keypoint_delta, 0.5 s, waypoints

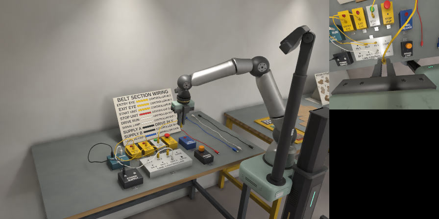R 106 629 1304, -3 100 7, 91 -1 42, 12. Base. Camera 882, 1 39 92, 100 -3 0

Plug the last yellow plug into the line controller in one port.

R391541410453456607429457599 B500500500
